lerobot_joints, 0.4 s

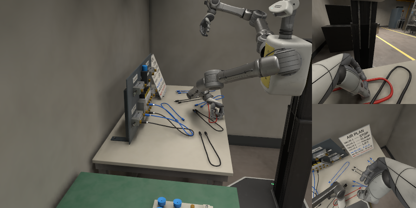R joints 86 111 -73 84 -54 91 -126, 464 -498 505, -13 74 -66, 60 -47 -64, 24, tips 15 30 134, 25 71 135, 6 70 135, -11 71 131. L joints 75 -11 -106 44 -60 98 80, 359 -105 5, -3 56 -83, 100 6 0, 0, tips 18 -40 122, 20 -57 123, 7 -48 69, -11 -45 61. Torso joints 743. Base. Camera 471 1555 759, 16 -91 -37, -99 -17 0
{"right_j1.pos": 85.6, "right_j2.pos": 111.4, "right_j3.pos": -73.2, "right_j4.pos": 83.9, "right_j5.pos": -54.3, "right_j6.pos": 90.8, "right_j7.pos": -126.5, "right_grip.pos": 23, "right_thumb_x.pos": 15.2, "right_thumb_y.pos": 30.5, "right_thumb_z.pos": 134.4, "right_index_x.pos": 24.7, "right_index_y.pos": 70.5, "right_index_z.pos": 135.1, "right_middle_x.pos": 6.4, "right_middle_y.pos": 70.4, "right_middle_z.pos": 135.1, "right_ring_x.pos": -11.2, "right_ring_y.pos": 71.1, "right_ring_z.pos": 131.4, "left_j1.pos": 74.8, "left_j2.pos": -10.6, "left_j3.pos": -106.2, "left_j4.pos": 43.8, "left_j5.pos": -59.6, "left_j6.pos": 98.2, "left_j7.pos": 80.2, "left_grip.pos": 0, "left_thumb_x.pos": 17.9, "left_thumb_y.pos": -39.7, "left_thumb_z.pos": 121.8, "left_index_x.pos": 19.5, "left_index_y.pos": -56.7, "left_index_z.pos": 123.4, "left_middle_x.pos": 7.2, "left_middle_y.pos": -47.6, "left_middle_z.pos": 69.1, "left_ring_x.pos": -10.8, "left_ring_y.pos": -45.2, "left_ring_z.pos": 61.4, "t1.pos": 743.3, "forward.pos": 0.0, "left.pos": 0.0, "turn_left.pos": 0.0}

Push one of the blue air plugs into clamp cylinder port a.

{"right_j1.pos": 85.6, "right_j2.pos": 111.4, "right_j3.pos": -73.2, "right_j4.pos": 83.9, "right_j5.pos": -54.3, "right_j6.pos": 90.7, "right_j7.pos": -126.5, "right_grip.pos": 23, "right_thumb_x.pos": 15.4, "right_thumb_y.pos": 29.9, "right_thumb_z.pos": 133.7, "right_index_x.pos": 24.8, "right_index_y.pos": 70.7, "right_index_z.pos": 135.2, "right_middle_x.pos": 6.4, "right_middle_y.pos": 71.0, "right_middle_z.pos": 135.2, "right_ring_x.pos": -11.2, "right_ring_y.pos": 71.1, "right_ring_z.pos": 131.4, "left_j1.pos": 77.3, "left_j2.pos": -5.9, "left_j3.pos": -104.1, "left_j4.pos": 52.2, "left_j5.pos": -59.0, "left_j6.pos": 97.7, "left_j7.pos": 83.8, "left_grip.pos": 0, "left_thumb_x.pos": 18.9, "left_thumb_y.pos": -49.7, "left_thumb_z.pos": 118.3, "left_index_x.pos": 21.5, "left_index_y.pos": -48.3, "left_index_z.pos": 118.9, "left_middle_x.pos": 7.2, "left_middle_y.pos": -49.1, "left_middle_z.pos": 67.4, "left_ring_x.pos": -10.8, "left_ring_y.pos": -45.6, "left_ring_z.pos": 60.8, "t1.pos": 743.5, "forward.pos": 0.0, "left.pos": 0.0, "turn_left.pos": 0.0}
